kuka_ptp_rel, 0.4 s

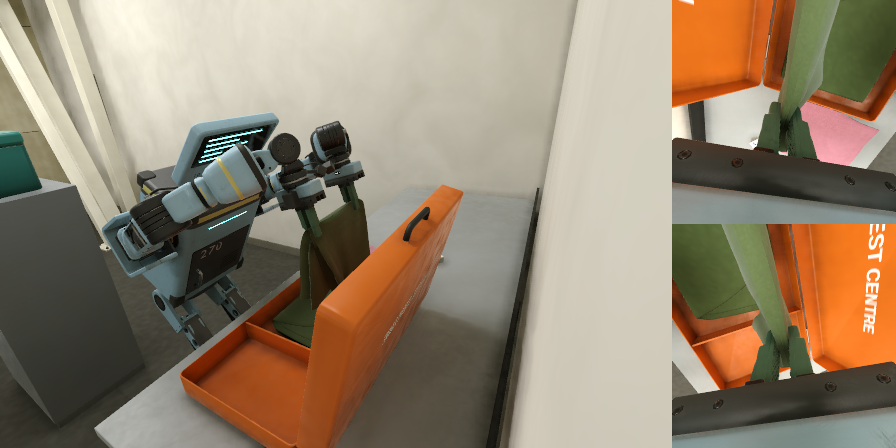R joints 147 18 -86 68 -85 100 -38, 613 -106 353, 30 0 -95, 95 -1 30, 12. L joints 143 17 -79 68 90 -104 -39, 611 100 351, 29 0 -96, -96 1 -29, 10. Torso joints 360. Base. Camera 1056 -694 678, -50 78 -39, 86 51 -7

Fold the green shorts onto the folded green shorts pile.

R: PTP_REL {A1 -0.48, A2 -1.83, A3 -0.44, A4 -4.29, A5 -1.09, A6 -0.90, A7 -2.69}
R: GRIP(6.8)
L: PTP_REL {A1 -0.34, A2 -1.51, A3 -0.31, A4 -4.16, A5 -1.37, A6 0.98, A7 -2.82}
L: GRIP(5.9)
